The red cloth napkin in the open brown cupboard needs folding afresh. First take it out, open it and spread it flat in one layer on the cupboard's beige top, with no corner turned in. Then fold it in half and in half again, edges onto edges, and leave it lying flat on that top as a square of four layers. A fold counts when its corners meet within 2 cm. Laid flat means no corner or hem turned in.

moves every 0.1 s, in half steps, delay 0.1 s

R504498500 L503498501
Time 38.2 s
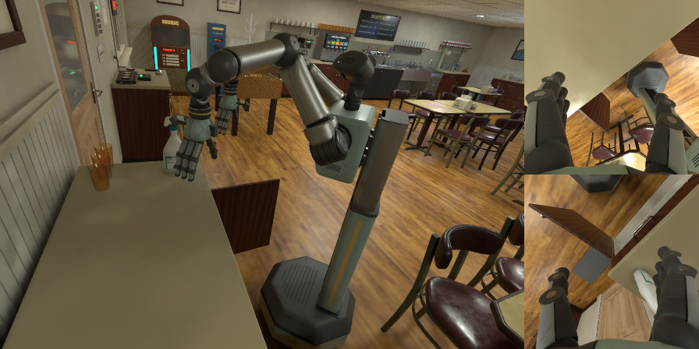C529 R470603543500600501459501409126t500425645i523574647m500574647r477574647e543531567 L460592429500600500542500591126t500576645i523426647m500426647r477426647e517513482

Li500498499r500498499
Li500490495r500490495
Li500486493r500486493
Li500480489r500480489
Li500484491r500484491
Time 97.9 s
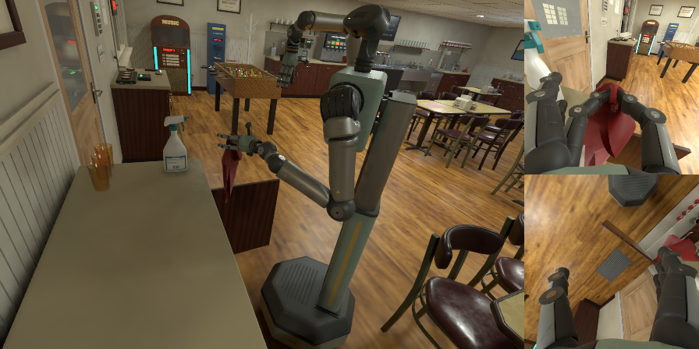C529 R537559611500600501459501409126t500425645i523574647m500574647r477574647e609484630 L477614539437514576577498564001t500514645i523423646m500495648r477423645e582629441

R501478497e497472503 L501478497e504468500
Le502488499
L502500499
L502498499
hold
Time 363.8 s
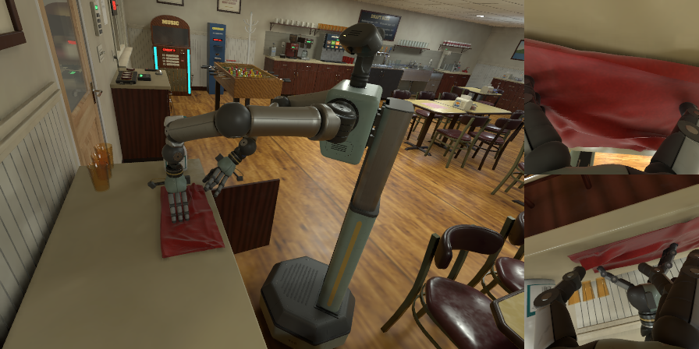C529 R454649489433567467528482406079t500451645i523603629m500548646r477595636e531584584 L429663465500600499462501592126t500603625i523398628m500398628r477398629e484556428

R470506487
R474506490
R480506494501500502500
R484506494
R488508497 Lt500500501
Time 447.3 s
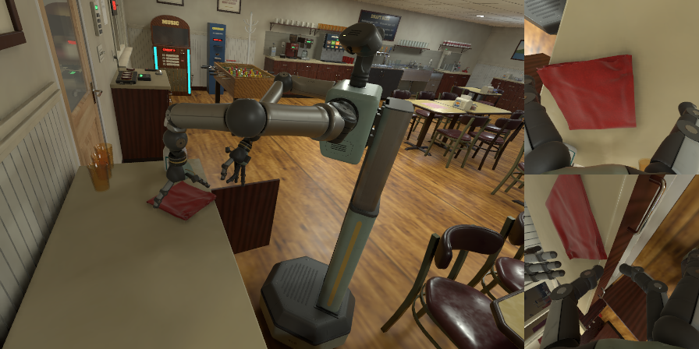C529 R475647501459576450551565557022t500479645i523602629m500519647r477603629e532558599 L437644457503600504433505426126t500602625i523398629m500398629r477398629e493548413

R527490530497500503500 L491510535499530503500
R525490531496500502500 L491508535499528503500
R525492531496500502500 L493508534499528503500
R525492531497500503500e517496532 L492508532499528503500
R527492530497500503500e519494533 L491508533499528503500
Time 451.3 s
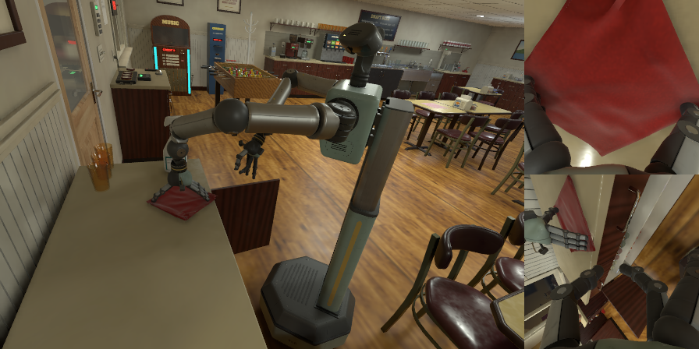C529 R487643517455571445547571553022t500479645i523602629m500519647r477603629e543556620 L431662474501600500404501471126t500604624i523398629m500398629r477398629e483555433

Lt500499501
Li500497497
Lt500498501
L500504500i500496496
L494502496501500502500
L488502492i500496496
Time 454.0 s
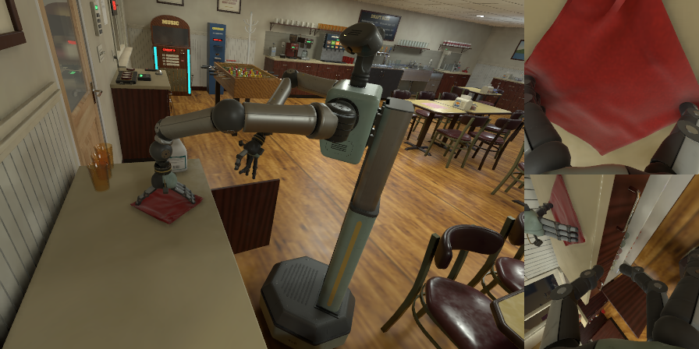C529 R487643517455571445547571553022t500479645i523602629m500519647r477603629e543556620 L418662467501600500404501471126t500602625i523399629m500397628r477398629e480557440

L508462490t500500501i500499499e504496480
L518452486t500501499i500498499e508484479
L519446483
L519446483
L519452483
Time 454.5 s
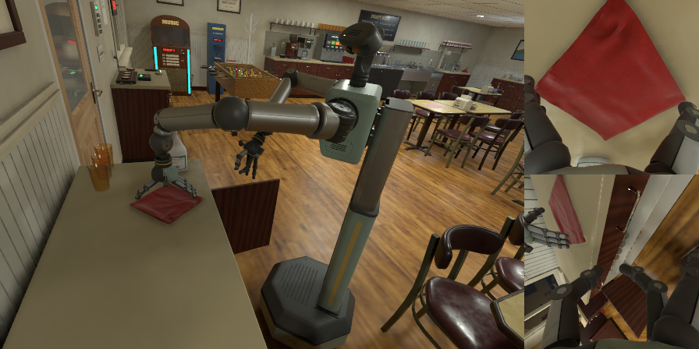C529 R487643517455571445547571553022t500479645i523602629m500519647r477603629e543555620 L421651463500600500404501471126t500602626i523397628m500397628r477398629e483553433

L516460486
L511474491
hold
hold
hold
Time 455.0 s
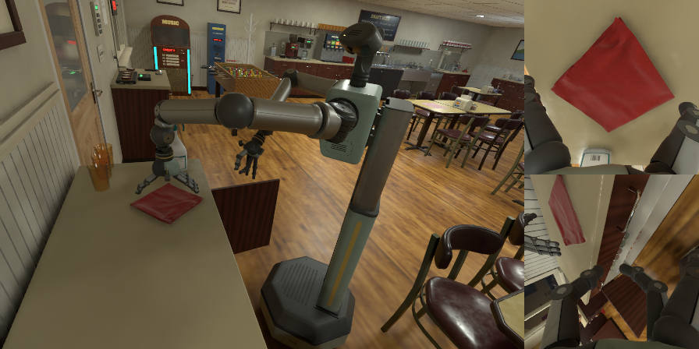C529 R487643517455571445547571553022t500479645i523602629m500519647r477603629e543556620 L423644461501600500404501471126t500602625i523397629m500397628r477398629e485549427

hold
Li500501500r500499500
Lt500496504i500505504m500505504r500504504
Lt500488511i500514510m500514510r500514510
Lt500479517i500522515m500523516r500523516
Lt500476517i500523514m500523514r500524514
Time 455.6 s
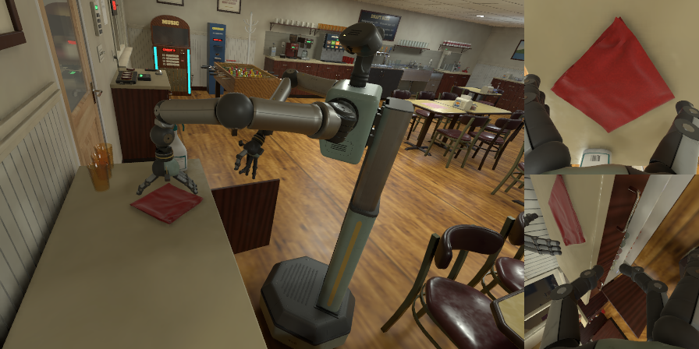C529 R487643517455571445547571553022t500479645i523602629m500519647r477603629e543556620 L423645461501600500404501471126t500597630i523405634m500405634r477405635e485549427

Li500517510m500518510
Li500510505
Lr500504502
hold
L503496501500502500500
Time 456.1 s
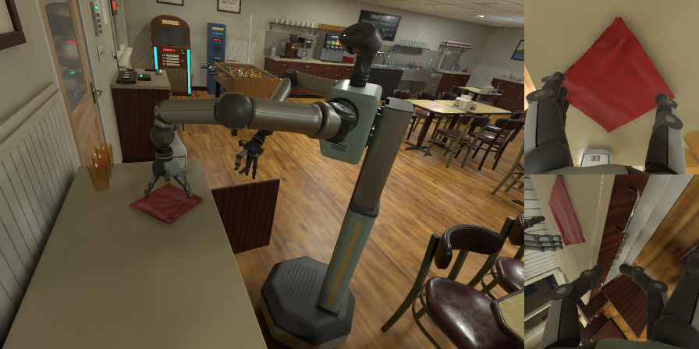C529 R487643517455571445547571553022t500479645i523602629m500519647r477603629e543556620 L423645461501600500404501471126t500577644i523425647m500426647r477425646e485549428

L499496498500508500500
L495498494500516500500
L491498491501526502500
L491498489501530502500
L490498487500532500500
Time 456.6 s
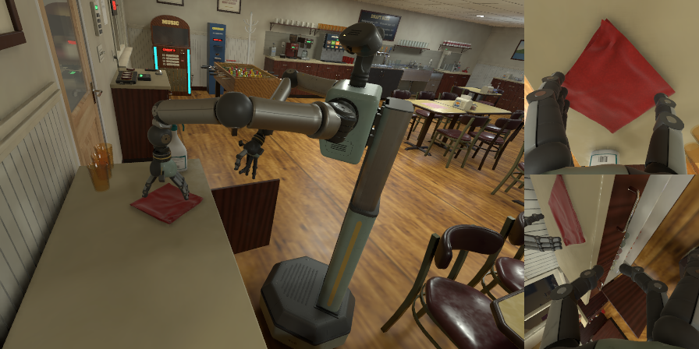C529 R487643517455571445547571553022t500479645i523602629m500519647r477603629e543556620 L421645459501600501401501486126t500575645i523426647m500426647r477426647e485549428

L490498487500532500500
L489498490499532503500
L490498487499532503500
L490498487501534502500
L490498487500532500500
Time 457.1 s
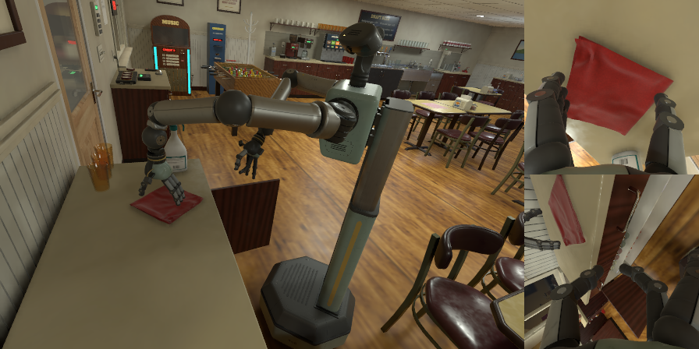C529 R487643517455571445547571553022t500479645i523602629m500519647r477603629e543556620 L418645455500600500401500516126t500575645i523426647m500426647r477426647e484548431

L489502490500532500500
L490508492501528502500
L497522493501516502500
L503532497
L504522498
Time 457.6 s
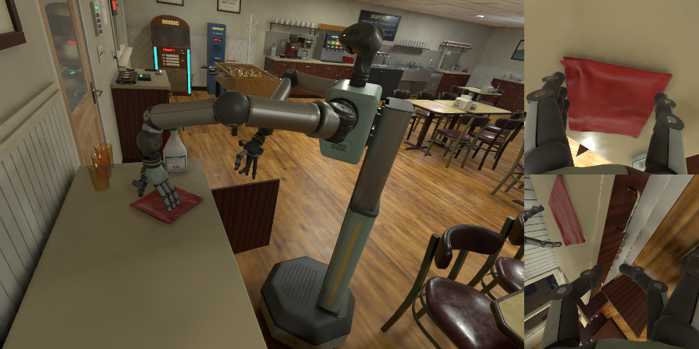C529 R487643517455571445547571553022t500479645i523602629m500519647r477603629e543556620 L415649453500600500407500538126t500575645i523426647m500426647r477426647e483549433

hold
L503498503
hold
hold
hold
L502502499e495514509
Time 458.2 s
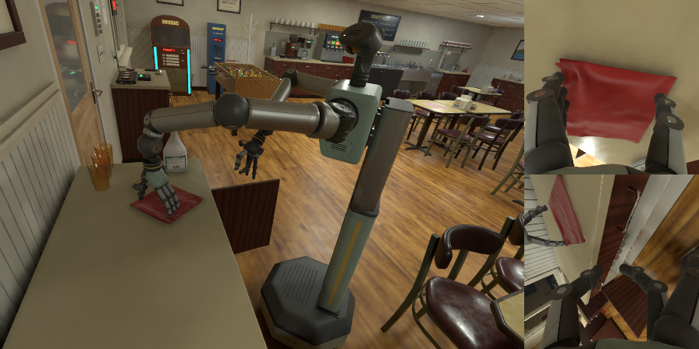C529 R487643517455571445547571553022t500479645i523602629m500519647r477603629e543556620 L415651453500600500407500538126t500575645i523426647m500426647r477426647e483551433

L500508500e494524511
L502512499e495522513
L502512499e495518513
L500510500e496516515
L500512500
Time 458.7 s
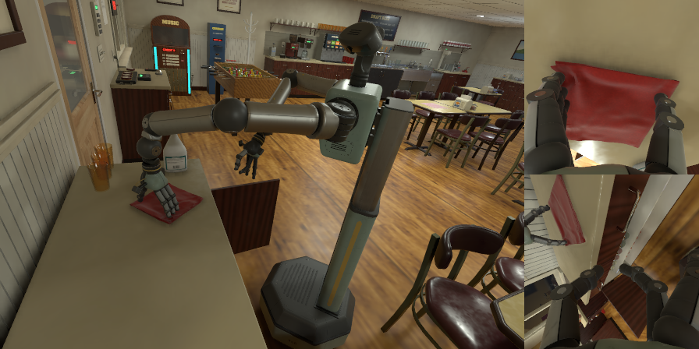C529 R487643517455571445547571553022t500479645i523602629m500519647r477603629e543555620 L414654452500600500407500537126t500575645i523426647m500426647r477426647e482555434

L502506499
hold
L504498500
hold
hold
L503500503
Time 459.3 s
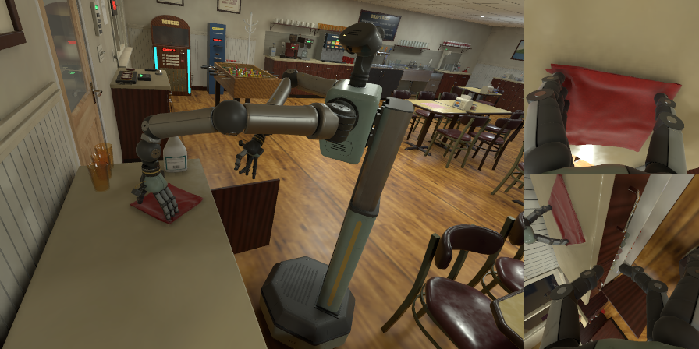C529 R487643517455571445547571553022t500479645i523602629m500519647r477603629e543556620 L413656452500600500407500537126t500575645i523426647m500426647r477426647e482556435

L504502500
L504504500
L504504500
L503504501
L503504501
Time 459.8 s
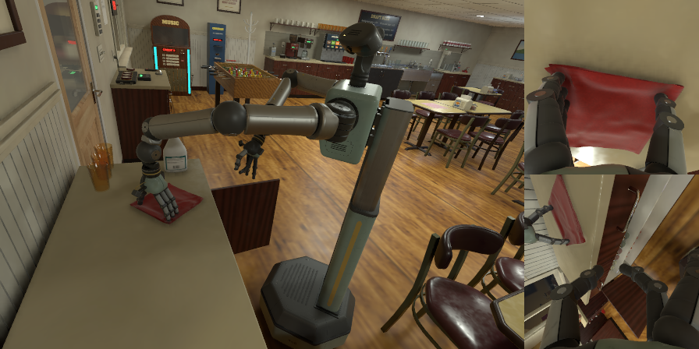C529 R487643517455571445547571553022t500479645i523602629m500519647r477603629e543556620 L414657452500600500407500537126t500575645i523426647m500426647r477426647e482557435

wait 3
L504500500
L504502500
hold
L503504501i500501500
hold
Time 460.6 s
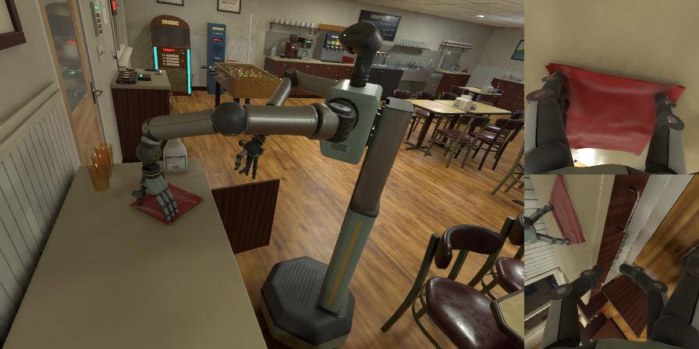C529 R487643517455571445547571553022t500479645i523602629m500519647r477603629e543556620 L414658452500600500407500537126t500576645i523426647m500426647r477426647e482558435

hold
L505480502
L510462502r500501500
L518448505
L528442509
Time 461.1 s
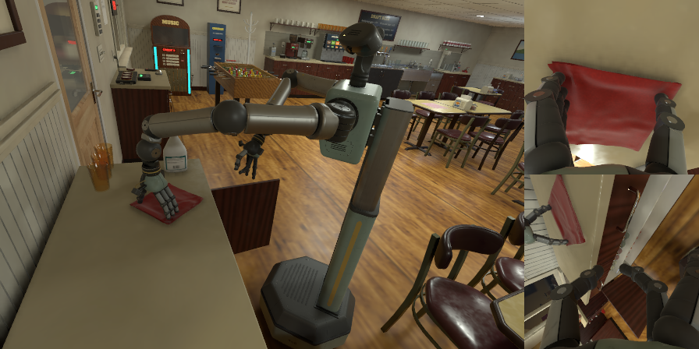C529 R487643517455571445547571553022t500479645i523602629m500519647r477603629e543556620 L414654452500600500407500537126t500576645i523426646m500426647r477426647e482555434

L534438511
L533442509r500499500
L526452510
L519462509
L512478503
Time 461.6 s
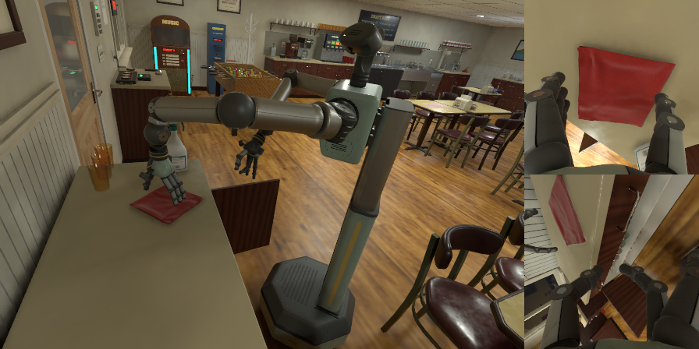C529 R487643517455571445547571553022t500479645i523602629m500519647r477603629e543556620 L421640455499600500407499537126t500576645i523426646m500426647r477426647e486548425

L507490501
hold
hold
L511506519500502500500
L519514542498504501500
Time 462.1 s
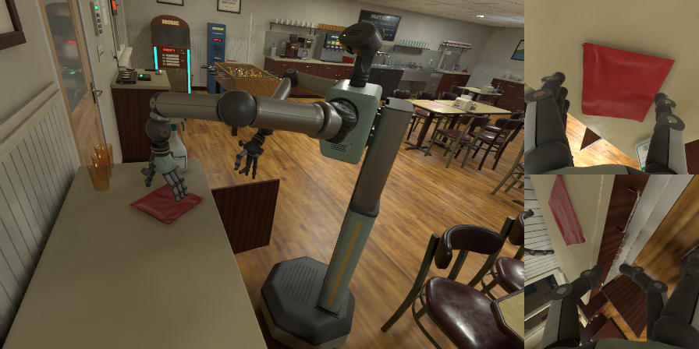C529 R487643517455571445547571553022t500479645i523602629m500519647r477603629e543556620 L422637455500600500407500537126t500576645i523426646m500426647r477426647e487547425

L526522563498506501500
L530528576500506500500
L531532578499504498500
L528534573500504500500e483510540
L521538547500504500500
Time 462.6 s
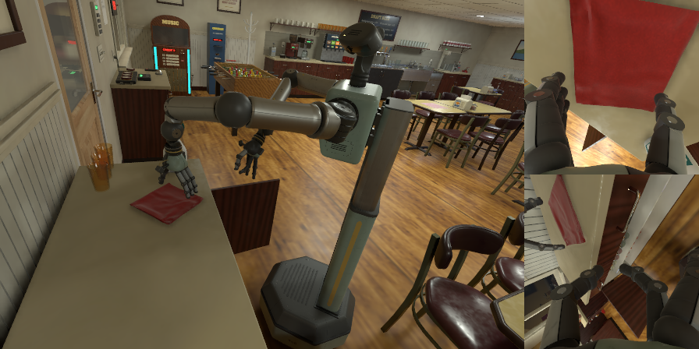C529 R487643517455571445547571553022t500479645i523602629m500519647r477603629e543556620 L428645474500600500409500542126t500576645i523426646m500426647r477426647e484549430

L510536517
L506522504
L504506500
hold
hold
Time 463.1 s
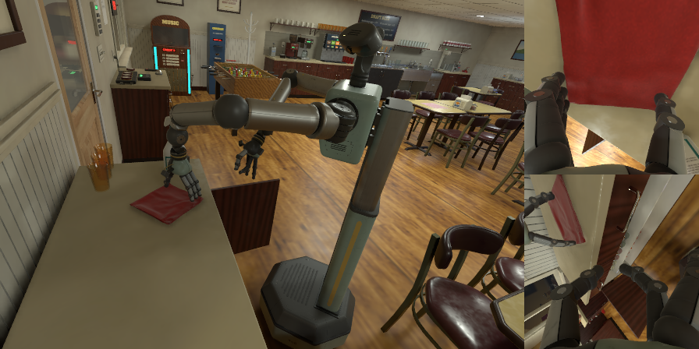C529 R487643517455571445547571553022t500479645i523602629m500519647r477603629e543556620 L430652478500600500410500543126t500576645i523426646m500426647r477426647e483552433

L501502502
L498508501
L498512501
L499512503
L499512503
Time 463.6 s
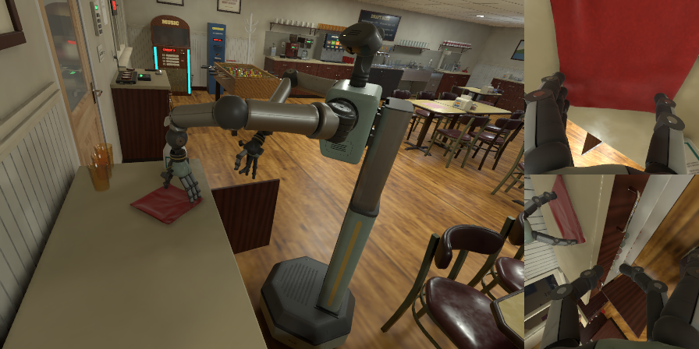C529 R487643517455571445547571553022t500479645i523602629m500519647r477603629e543556620 L429654478500600500410501543126t500576645i523426646m500426647r477426647e482553434

L501510502
hold
L503500501
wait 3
L503500501
L503502501
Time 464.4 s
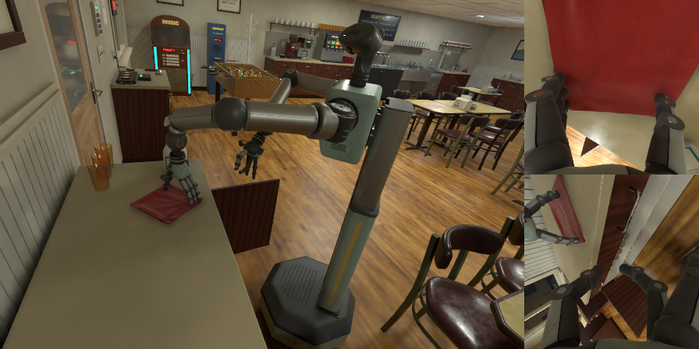C529 R487643517455571445547571553022t500479645i523602629m500519647r477603629e543556620 L429656478500600500410500543126t500576645i523426646m500426647r477426647e482554435

L503504501
L503504501
L503504501
L503504501
hold
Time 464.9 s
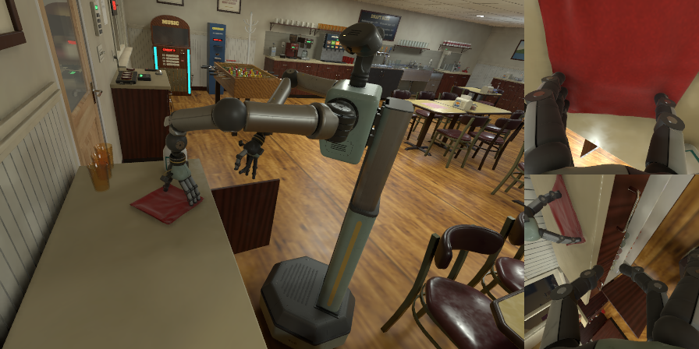C529 R487643517455571445547571553022t500479645i523602629m500519647r477603629e543556620 L429658478500600500410500543126t500576645i523426646m500426647r477425647e482555436

Lr500501500
hold
hold
L506480499500498500500
L509462496500494500500
L516462493500484500500
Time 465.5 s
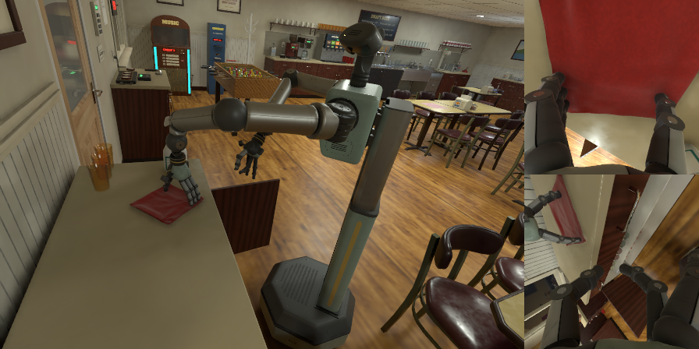C529 R487643517455571445547571553022t500479645i523602629m500519647r477603629e543556620 L429656478500600500409500542126t500576645i523426646m500426647r477426646e482554435

L526472489500476500500
L528476485500472500500
L529478487500472500500
L529478487498472501500
L527478488499472498500
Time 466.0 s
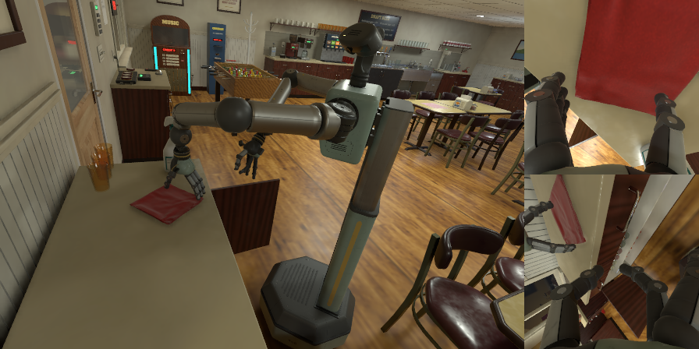C529 R487643517455571445547571553022t500479645i523602629m500519647r477603629e543556620 L434649475500600500403500522126t500576645i523426646m500426647r477426646e485552427

L527478488499472498500e510486483
L529478487500472500500e512480482
L529478487500470500500e513486479
L527480486500472500500e512492482
L523482488500476500500e511492484
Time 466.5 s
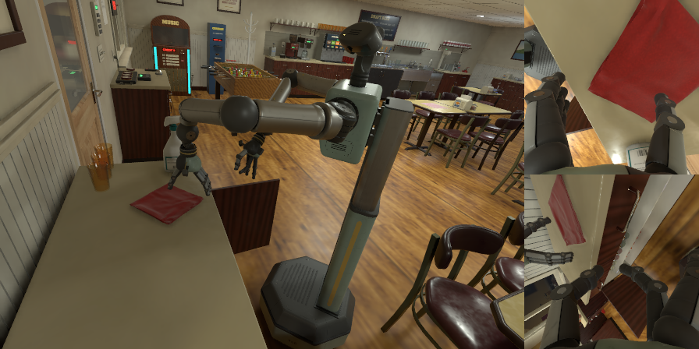C529 R487643517455571445547571553022t500479645i523602629m500519647r477603629e543556620 L441644471500600500400500495126t500576645i523426646m500426647r477426646e489549420

L520484491500482500500e507494490
L514490496499490498500e502494499
hold
hold
hold
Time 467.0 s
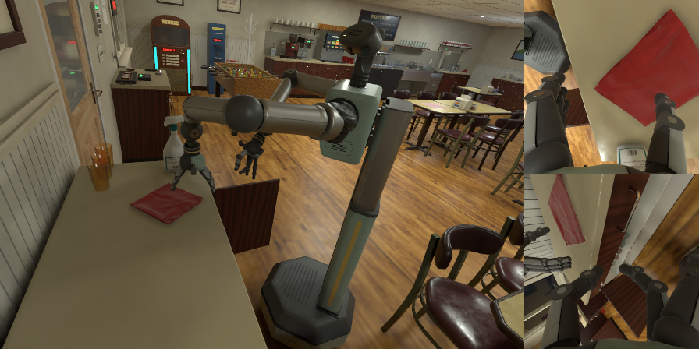C529 R487643517455571445547571553022t500479645i523602629m500519647r477603629e543556620 L445641469500600500402500482126t500576645i523426646m500426647r477426646e491547417

R506492513t500499500m500501500 L522490501
R508484527t500495500m500505500 L546480499
R511474543t500492500m500508500 L568468500e522484470
R512468556t500489500m500511500 L584462502e526482466
R512466560t500488500m500512500 L595458501498500501500e530482465
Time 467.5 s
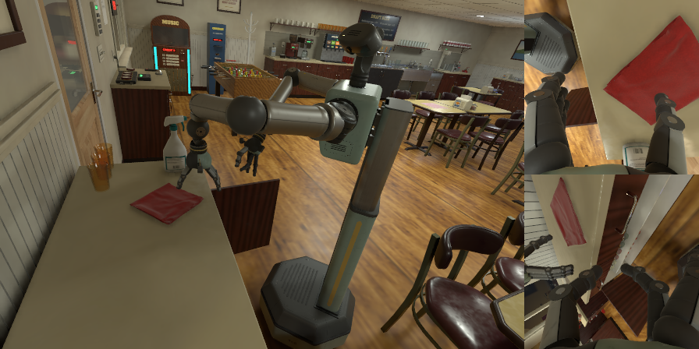C529 R488640522455571445547571553029t500476645i523602629m500523647r477603629e547553624 L453637469500600500402500482126t500576645i523426646m500426647r477426646e495546412

R513466562t500487500m500512500 L595460501e528484470
R512466560t500487500m500512500 L592460500e527484472
R510468557t500487500m500512500 L588462500e524488476
R509476544t500487500m500513500 L570470499e517494484
R506482532t500487500m500513500 L550478499e511492491
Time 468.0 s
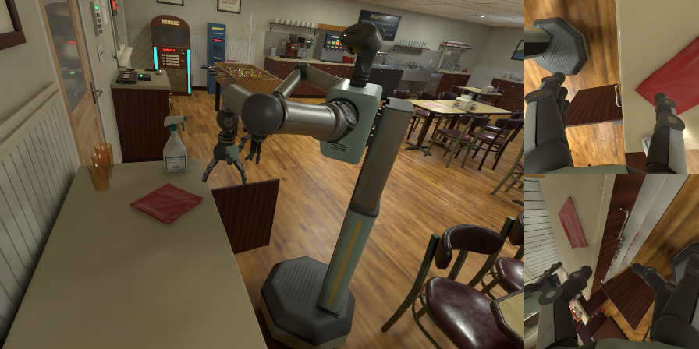C529 R491632538455571445547571553062t500459645i523602629m500540647r477603629e559547636 L477627469499600500402499482126t500576645i523426646m500426647r477426646e503542403

R503490516t500487500m500512500 L528488498e505490498
R502496505t500487500m500512500 L509494500500500500500
Rt500487499m500512499
Rt500487500m500512499
Rt500486499m500512499
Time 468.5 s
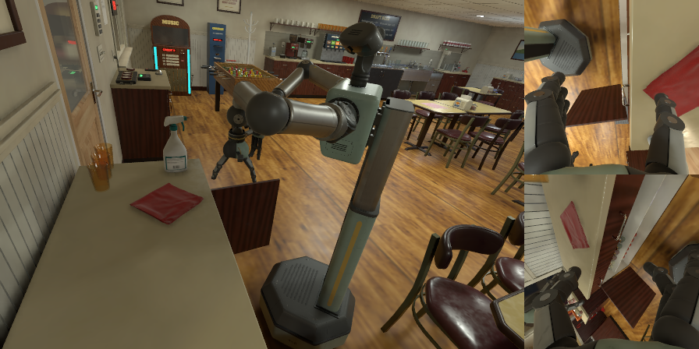C529 R491629542455571445547571553098t500442645i523602629m500558647r477603629e563545638 L483624469500600500402499482126t500576645i523426646m500426647r477426646e505541401

Rt500489501m500512500
Rt500490500m500509500
hold
hold
hold
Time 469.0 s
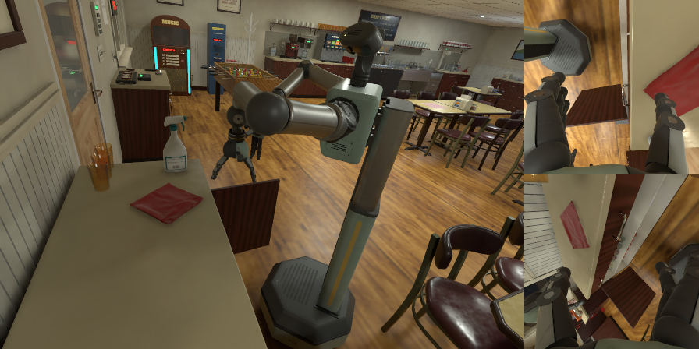C529 R491629542455571445547571553126t500426645i523602629m500574647r477603629e563545638 L483624469500600500402500482126t500576645i523426646m500426647r477426646e505541401

hold
hold
hold
hold
hold
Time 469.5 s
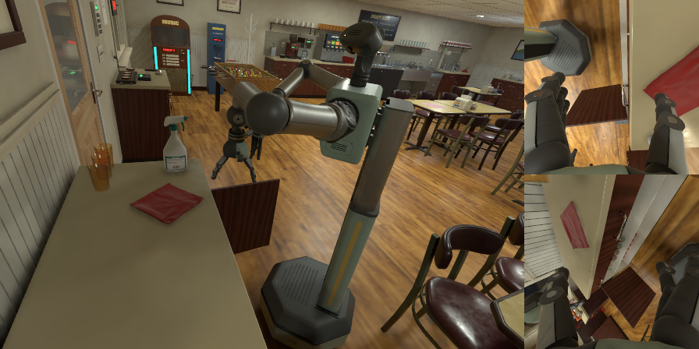C529 R491629542455571445547571553126t500424645i523602629m500574647r477603629e563545638 L483624469500600500402500482126t500576645i523426646m500426647r477426646e505541401

hold
hold
hold
hold
hold
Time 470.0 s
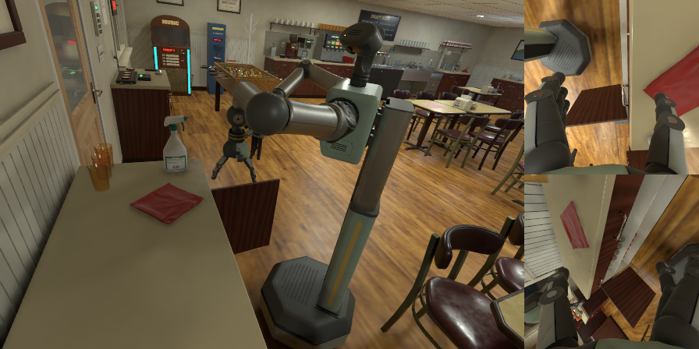C529 R491629542455571445547571553126t500424645i523602629m500574647r477603629e563545638 L483624469500600500402500482126t500576645i523426646m500426647r477426646e505541401

done
